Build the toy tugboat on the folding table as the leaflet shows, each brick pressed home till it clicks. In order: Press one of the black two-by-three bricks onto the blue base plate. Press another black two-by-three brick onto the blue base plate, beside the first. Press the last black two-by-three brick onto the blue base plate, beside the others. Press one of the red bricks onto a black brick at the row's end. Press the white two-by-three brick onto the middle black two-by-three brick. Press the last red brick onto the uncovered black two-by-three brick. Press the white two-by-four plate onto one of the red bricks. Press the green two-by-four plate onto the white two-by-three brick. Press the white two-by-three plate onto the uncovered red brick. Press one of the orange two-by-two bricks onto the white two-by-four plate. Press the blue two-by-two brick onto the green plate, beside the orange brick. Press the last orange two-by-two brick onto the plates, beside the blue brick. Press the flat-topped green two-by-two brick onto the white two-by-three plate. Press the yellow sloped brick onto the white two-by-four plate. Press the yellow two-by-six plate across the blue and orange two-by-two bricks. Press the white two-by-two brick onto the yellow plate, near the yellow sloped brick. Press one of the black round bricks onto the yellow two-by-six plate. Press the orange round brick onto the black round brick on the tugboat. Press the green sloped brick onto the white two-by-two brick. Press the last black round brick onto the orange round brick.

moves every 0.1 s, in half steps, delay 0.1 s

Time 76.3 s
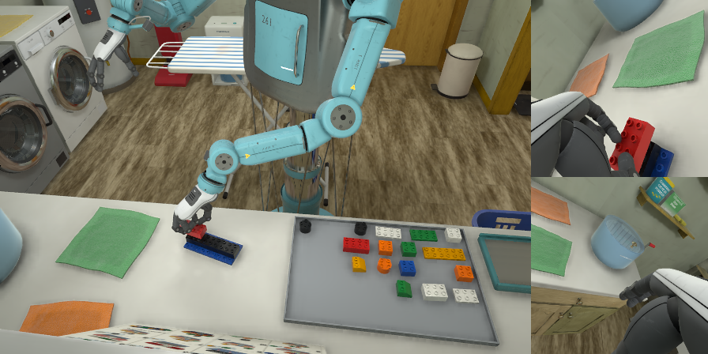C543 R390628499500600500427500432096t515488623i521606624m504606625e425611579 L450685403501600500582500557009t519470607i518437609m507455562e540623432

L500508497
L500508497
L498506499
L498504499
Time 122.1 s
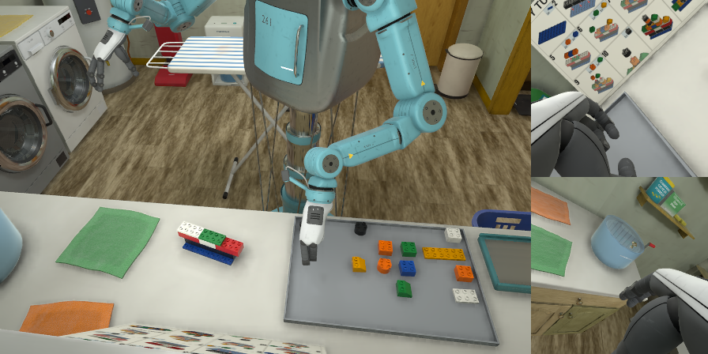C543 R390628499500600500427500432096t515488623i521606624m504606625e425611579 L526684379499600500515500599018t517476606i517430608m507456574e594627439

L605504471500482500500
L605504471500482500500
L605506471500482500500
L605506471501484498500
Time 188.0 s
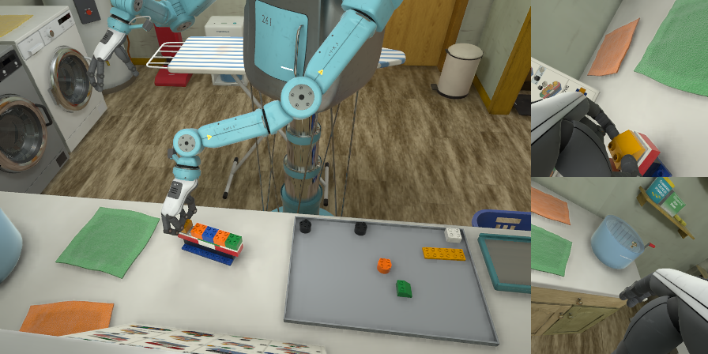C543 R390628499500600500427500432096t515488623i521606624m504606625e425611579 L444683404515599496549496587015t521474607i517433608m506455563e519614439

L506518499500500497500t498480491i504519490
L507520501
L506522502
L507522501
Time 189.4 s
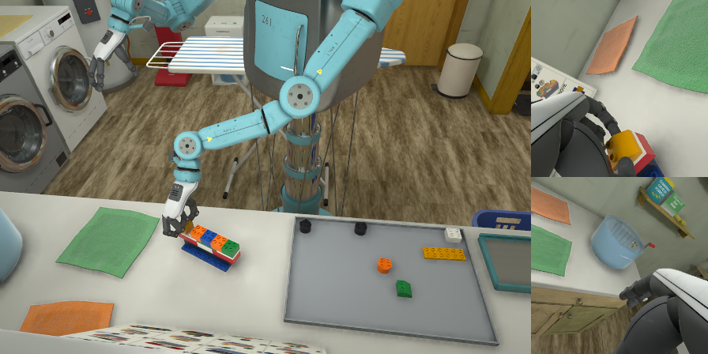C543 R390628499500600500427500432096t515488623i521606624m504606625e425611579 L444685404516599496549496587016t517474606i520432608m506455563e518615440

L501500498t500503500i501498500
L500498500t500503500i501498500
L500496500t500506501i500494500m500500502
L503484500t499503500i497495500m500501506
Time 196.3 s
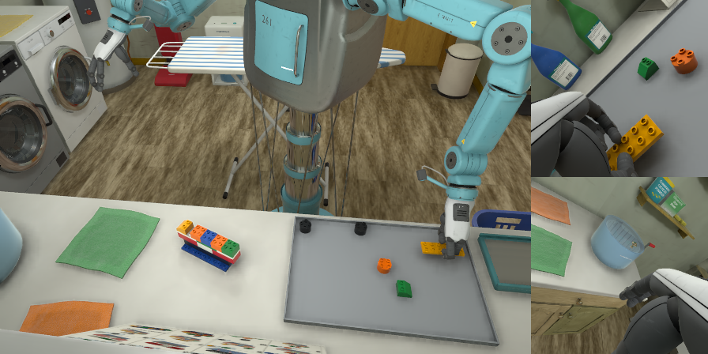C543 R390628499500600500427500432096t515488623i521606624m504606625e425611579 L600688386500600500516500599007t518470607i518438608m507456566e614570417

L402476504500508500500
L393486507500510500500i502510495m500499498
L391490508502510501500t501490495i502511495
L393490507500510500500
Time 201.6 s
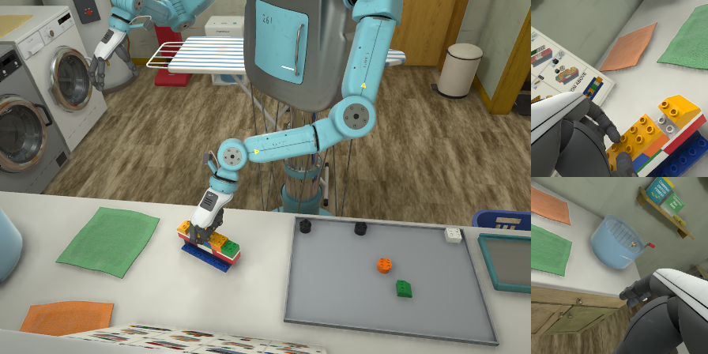C543 R390628500500600500427500432096t515488623i521606624m504606625e425611579 L461681393499600500556501583008t518469605i518437607m507455563e546621426

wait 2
L508528503502500494500
L506516502502500497500t501492498i502509498
L504504501501500498500t500497499i500503499
L502496501500500500500t500501499i500500499
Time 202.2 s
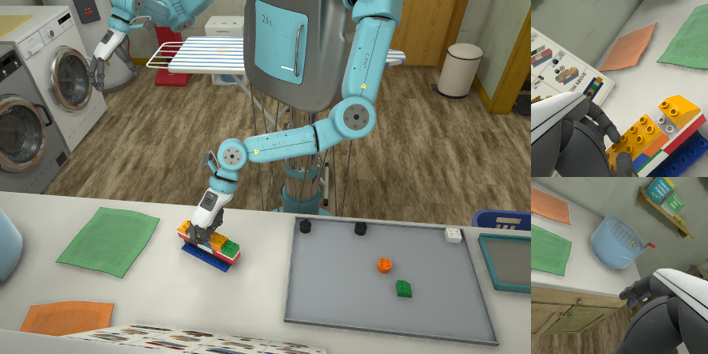C543 R390628499500600500427500432096t515488623i521606624m504606625e425611579 L461680393499600500556500583008t518469606i518438607m507455563e547622426

L500494500t500502500i500498499
L500492500t500503501i500497500
L506486499500498500500t500503500
L518482499500496500500t499503500i499497501m500501504
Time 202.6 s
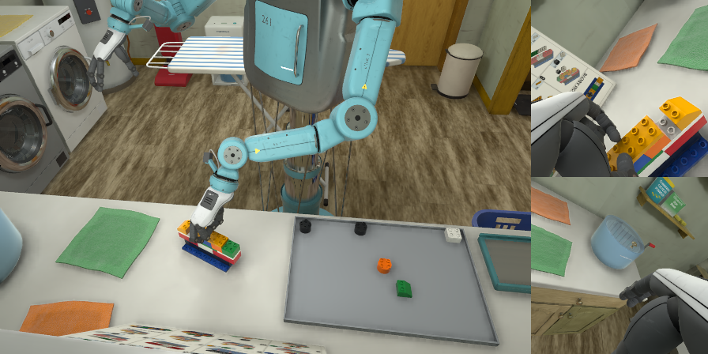C543 R390628499500600500427500432096t515488623i521606624m504606625e425611579 L461679393499600500556500583011t518472606i518436607m507455563e548622426

L550484501500494500500i499497501m500502507
L582490503500494500500m500501509e579502484
L600496503500494500500e598498483
L607500503500494500500m500499504e603492490
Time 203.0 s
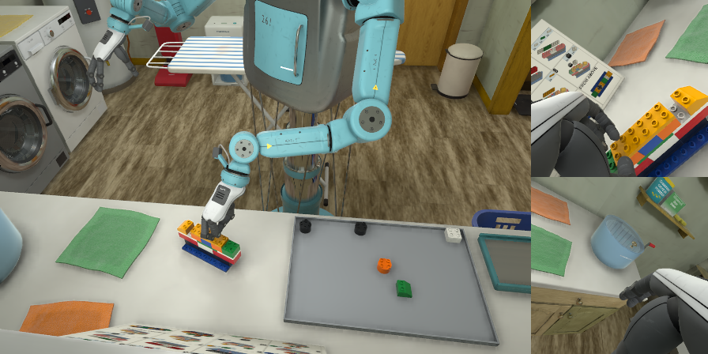C543 R390628499500600500427500432096t515488623i521606624m504606625e425611579 L474676394499600500552501585014t517474606i517432608m507457571e563622423

L612502504501492498500m499500503
L612502504501492498500
L612504504501492498500
L610506503501492498500
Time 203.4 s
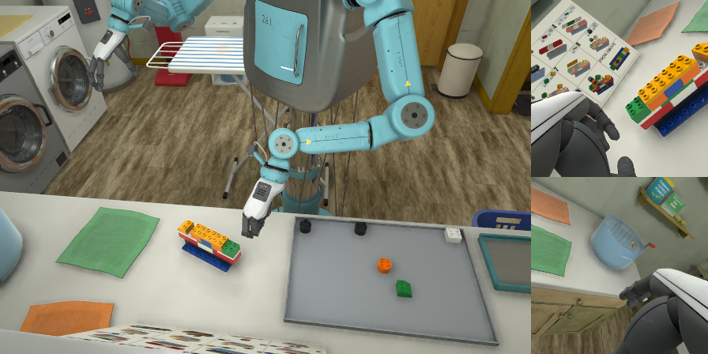C543 R390628499500600500427500432096t515488623i521606624m504606625e425611579 L497676395499600500548501588015t517474606i517432608m506457574e585618423

L610506503500494500500
L610508503500494500500
L610508503501492498500e581430495
L612508504501492498500
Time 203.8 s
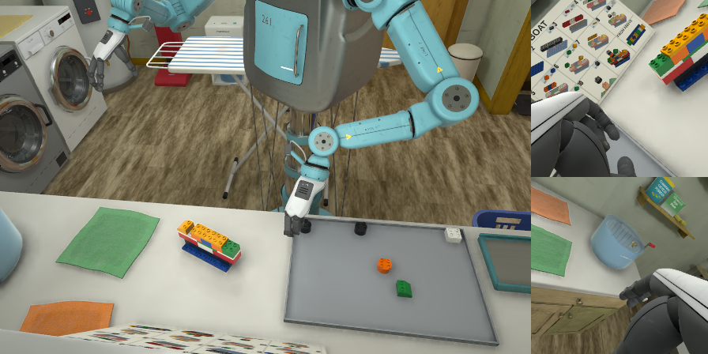C543 R390628499500600500427500432096t515488623i521606624m504606625e425611579 L521677395499600500543501590015t517474606i517432608m506457574e604606423

L613510503500492500500
L613510503500492500500
L610508503501492498500
L609508505501494498500
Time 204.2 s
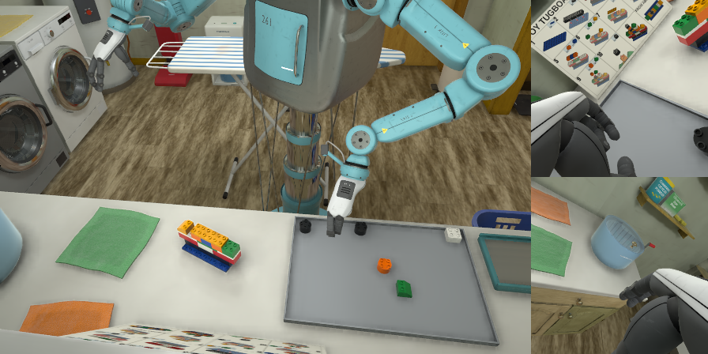C543 R390628499500600500427500432096t515488623i521606624m504606625e425611579 L544679396499600500538501593015t517474606i517432608m506457574e615587421

L610508503501494498500
L610508503500492500500
L610508503500490500500
L612510504500490500500
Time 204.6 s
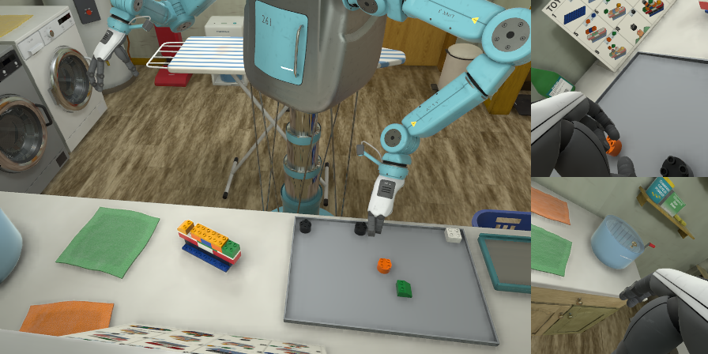C543 R390628499500600500427500432096t515488623i521606624m504606625e425611579 L567681397499600500534500594015t517474606i517432608m506457574e613570416

L613508503500492500500
L613508503501492498500
L610508503501492498500
L604508504500492500500
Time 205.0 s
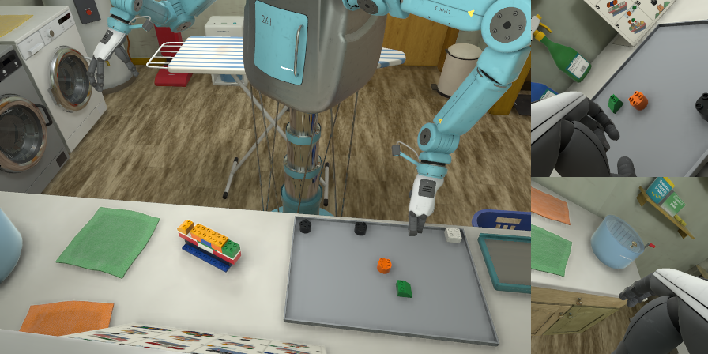C543 R390628499500600500427500432096t515488623i521606624m504606625e425611579 L591683397500600501528500596015t517474606i517432608m506457574e612565414

Re500500500 L574504503498494499500e513502510
Re500500500 L540502501e517502514
Re500500500 L518502499e519500515
Re500500500 L518502499500498500500e519500515
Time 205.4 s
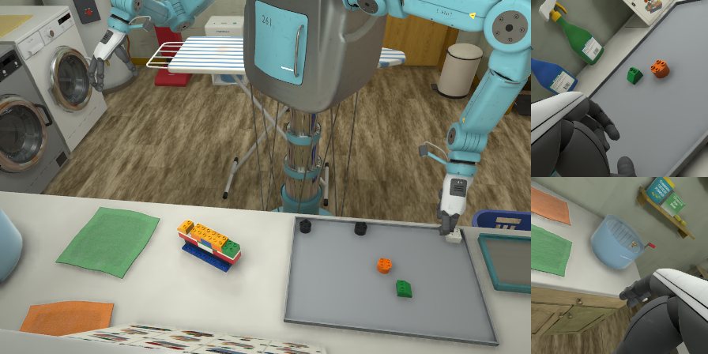C543 R390628499500600500427500432096t515488623i521606624m504606625e425611579 L605683398500600500525500597015t517474606i517432608m506457574e615565417

Re500500500 L517502501e518500516
Re500500500 L517500501500498500500e519500518
L519500502e521498519
L520502501e521500519
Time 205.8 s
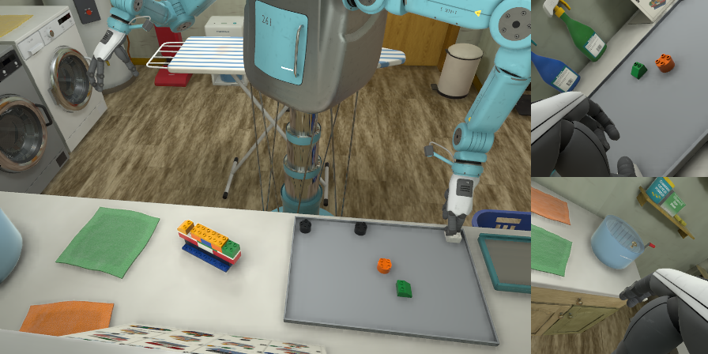C543 R390628499500600500427500432096t515488623i521606624m504606625e425611579 L608683398500600500524500597015t517474606i517432608m506457574e619565421

L518502499500498500500e519500518
Re502500501 L520502501e519502521
L524502501500498500500e526500526
L526502503500496500500e528502530
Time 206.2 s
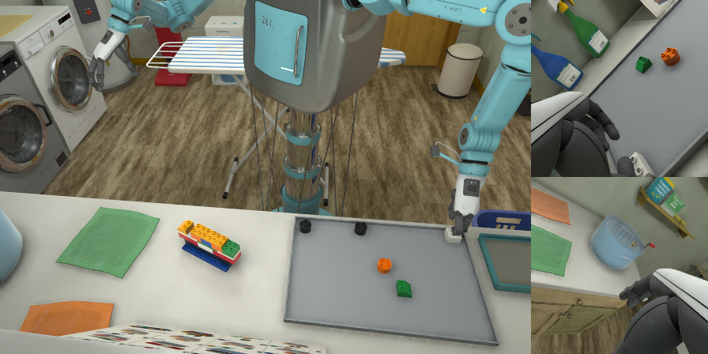C543 R390628499500600500427500432096t515488623i521606624m504606625e425611579 L613684398500600500523500597015t517474606i517432608m506457574e623565425

L519502502e520500523
hold
hold
L500500500
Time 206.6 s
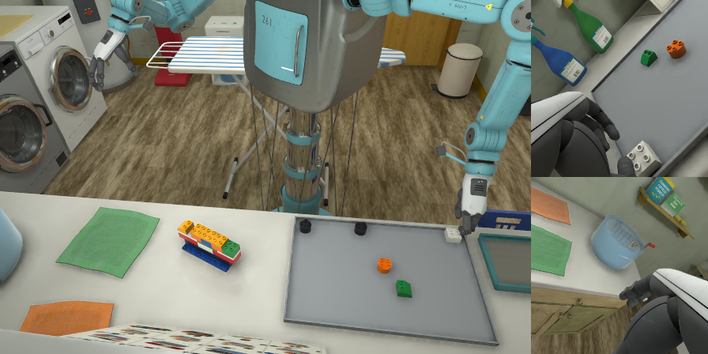C543 R390628499500600500427500432096t515488623i521606624m504606625e425611579 L616684398500600500522500598015t517474606i517432608m506457574e625566428

hold
hold
hold
L497508500501500498500
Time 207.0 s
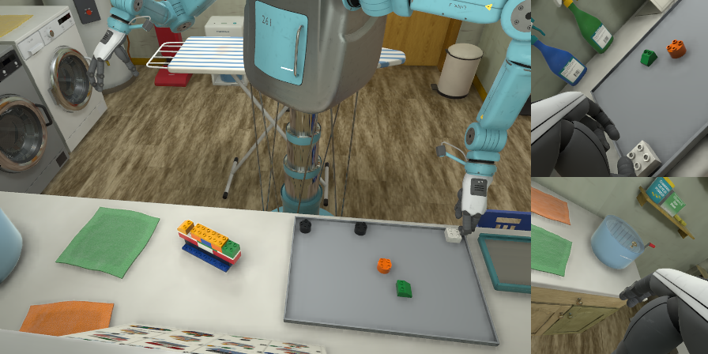C543 R390628499500600500427500432096t515488623i521606624m504606625e425611579 L616684398500600500522500598015t517474606i517432608m506457574e625566428

L497510500
L498506499
hold
hold
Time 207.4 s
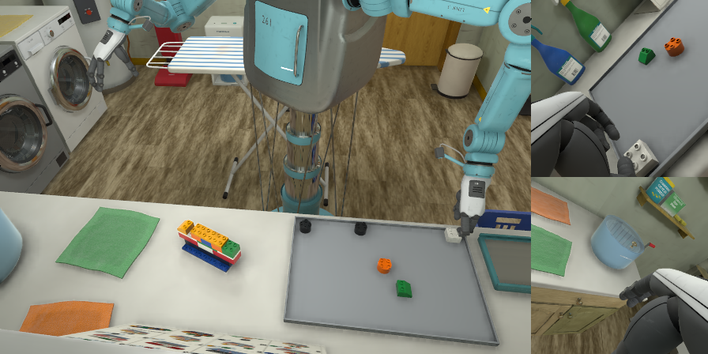C543 R390628499500600500427500432096t515488623i521606624m504606625e425611579 L616685398500600500522499598015t517474606i517432608m506457574e624567427

hold
L500500500500484500500e495500493
L500500500500468500500
Re500498500 L498502499500450500500e484502482
L497504500500436500500
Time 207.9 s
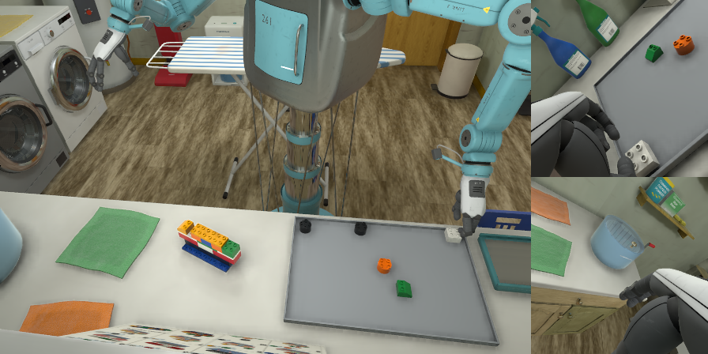C543 R390628499500600500427500432096t515488623i521606624m504606625e425611579 L616685398500600500506500600015t517474606i517432608m506457574e623567425

Re498500499 L500504503501430498500e481508479
L500504503500430497500
L502506504501428498500
L499506502500428500500
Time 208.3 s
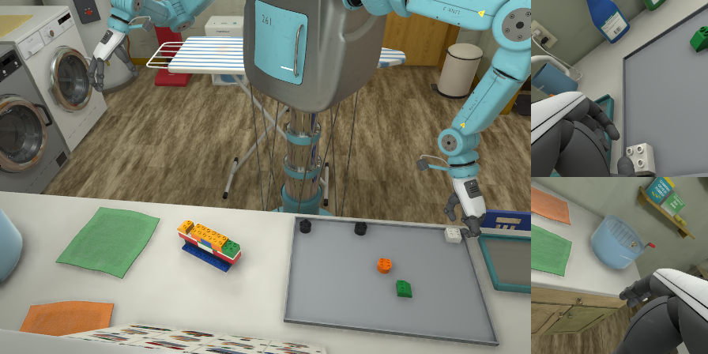C543 R390628499500600500427500432096t515488623i521606624m504606625e425611579 L615686398501600501457500590015t517474606i517432608m506457574e619569421

L502504501500428500500
L500504503500428500500
L502504501498428499500
L500502500500430497500
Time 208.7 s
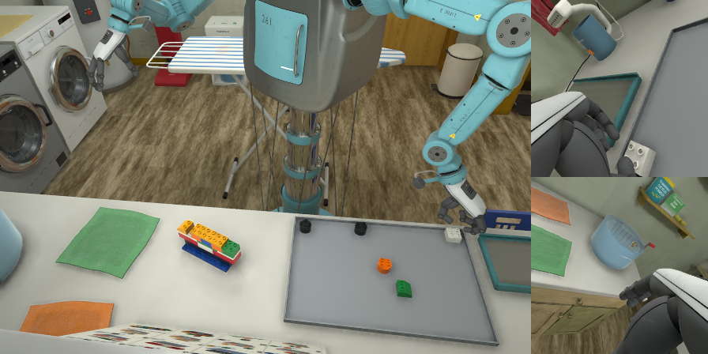C543 R390628499500600500427500432096t515488623i521606624m504606625e425611579 L616687399500600500417500557015t517474606i517432608m506457574e616572418

L499502502501442498500
L500502503500458500500
L502500501500478500500
L500500500
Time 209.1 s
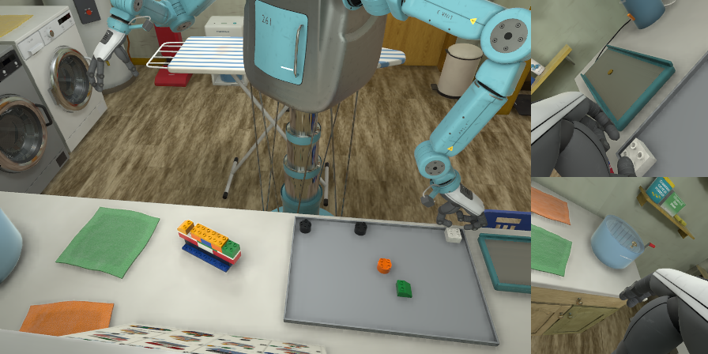C543 R390628499500600500427500432096t515488623i521606624m504606625e425611579 L616688399500600500402500522015t517474606i517432608m506457574e614573417

hold
L500500500
hold
hold
L500508500
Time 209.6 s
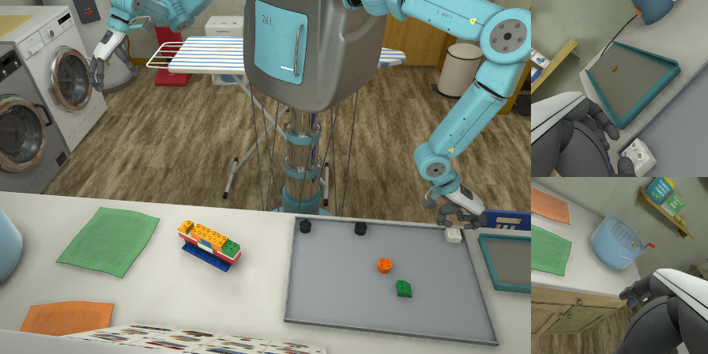C543 R390628499500600500427500432096t515488623i521606624m504606625e425611579 L615687399500600500402500521015t517474606i517432608m506457574e614574417

L500516500
L500518500
L499516502
L499516502e497512500
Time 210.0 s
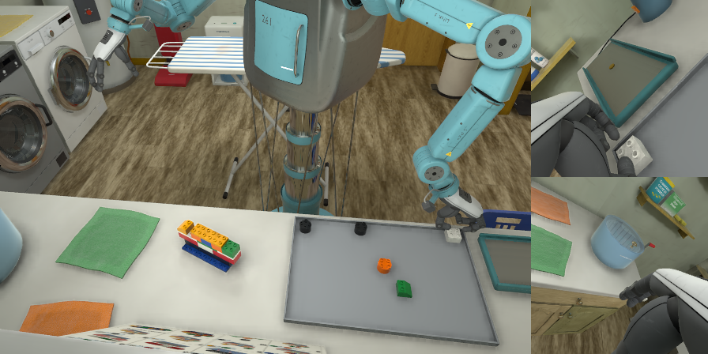C543 R390628499500600500427500432096t515488623i521606624m504606625e425611579 L615691399500600500402500521015t517474606i517432608m506457574e612576416

L500514500t500497500i500503500e500512503
L502510501t501495500i501505500e502510504
L500506500i501505500
Li501505500
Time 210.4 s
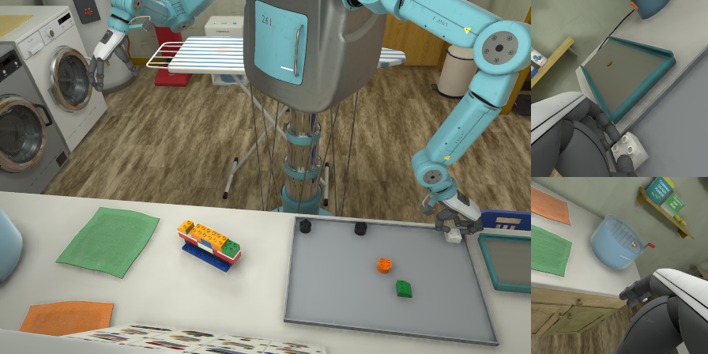C543 R390628499500600500427500432096t515488623i521606624m504606625e425611579 L615693399500600500402500521010t518471606i518436608m506457574e612578416

L500500500t499503500i500505500
Li500505500
Lt500500499i500501499
Lt501494498i501504497m500500498
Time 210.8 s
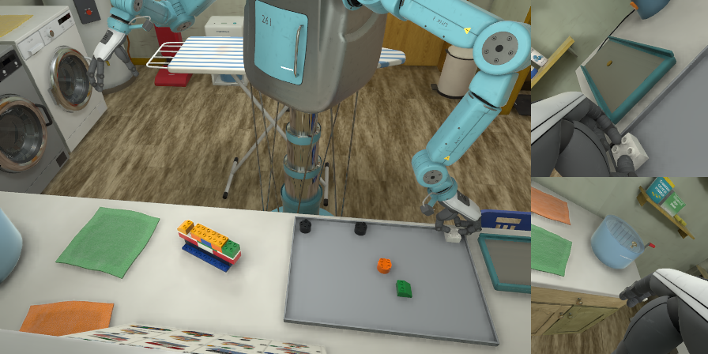C543 R390628499500600500427500432096t515488623i521606624m504606625e425611579 L616693399500600500402500521010t517473606i518440608m506457574e612578416

Lt501490497i501507496m501500497
Lt501489496i502509495
L500494500i502510495m500500497
L500482500i502511495m500500497
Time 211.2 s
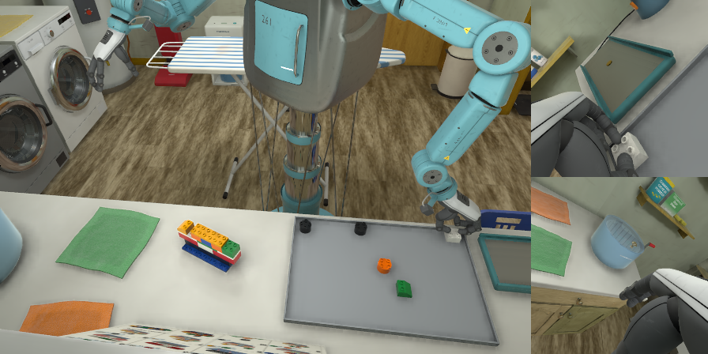C543 R390628499500600500427500432096t515488623i521606624m504606625e425611579 L615693399500600500402500521007t518470607i518439608m507457571e612578416

L486464499500504500500m500500497
L462450500500512500500t500490495m500500497
L432452499500522500500
L409468499500530500500m500500497
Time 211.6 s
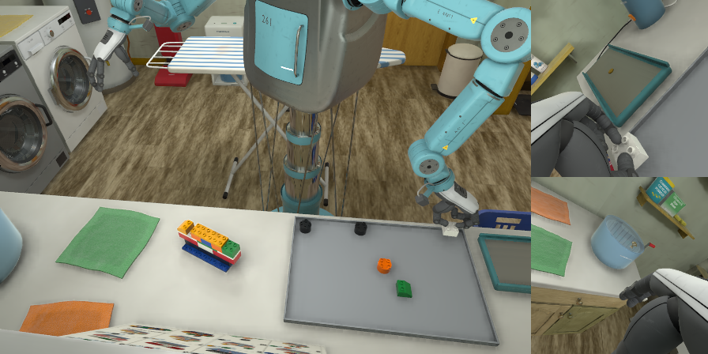C543 R390628499500600500427500432096t515488623i521606624m504606625e425611579 L608684399500600500404500529007t518470607i518439608m506457567e614573417

L392482498500536500500
L389490498500538500500m500500497
L389490498500538500500
L389490498502538501500
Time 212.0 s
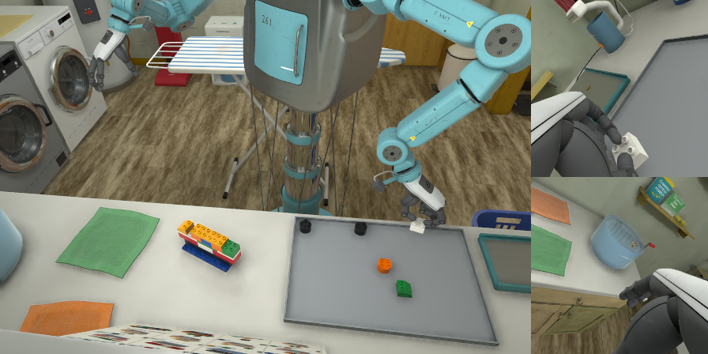C543 R390628499500600500427500432096t515488623i521606624m504606625e425611579 L585680399501600500416501554007t518470607i518439608m506457564e610578414

L388490500500538503500m500499499
L389490501499538502500
L390490500500538500500
L389490498500538500500
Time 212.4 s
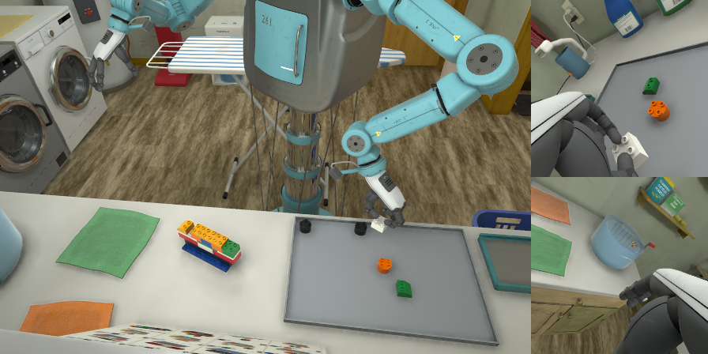C543 R390628499500600500427500432096t515488623i521606624m504606625e425611579 L561678399500600500434500575008t518470607i518439608m506456563e601587411

L389490498500538500500e442532482
L390490500500538500500e440526483
L392490498499538502500e438522484
L390490500499538502500
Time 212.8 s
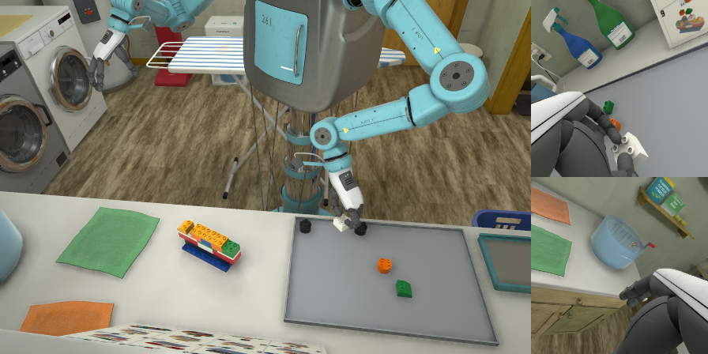C543 R390628499500600500427500432096t515488623i521606624m504606625e425611579 L538676399500600500457500590008t518470607i518439608m506456563e589593407

L390490500500538500500
L389490498502538501500
L389490498502536501500
L390488500500538500500
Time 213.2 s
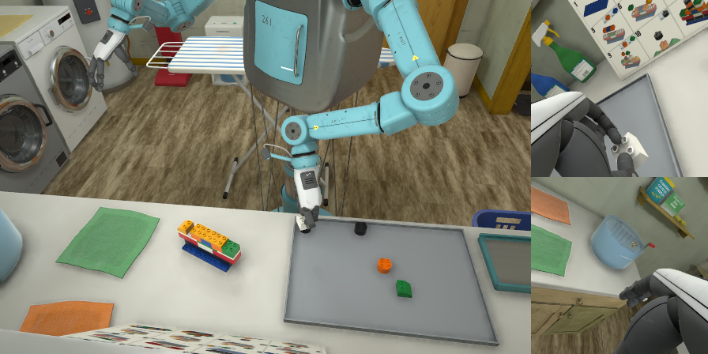C543 R390628499500600500427500432096t515488623i521606624m504606625e425611579 L514674398500600501483500599008t518470607i518439608m506456563e575597406

L390488500499538502500e431502496
L390492500499538502500e430498498
L389494498500538500500
L389496498502538501500
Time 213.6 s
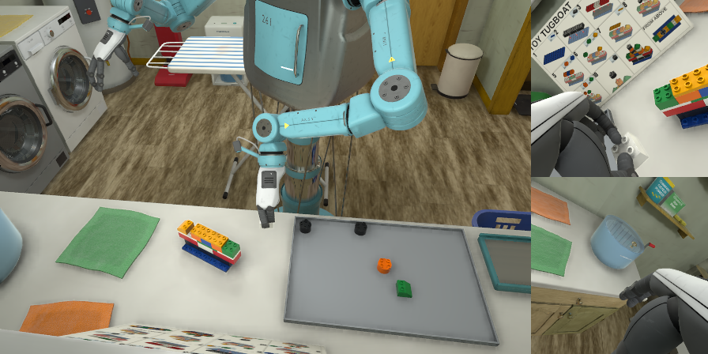C543 R390628499500600500427500432096t515488623i521606624m504606625e425611579 L491672398501600500511500599008t518470607i518439608m506456563e560597406

L390496500500538503500
L390498500499538502500
L393500499499538502500e429494515
L399498499502538501500
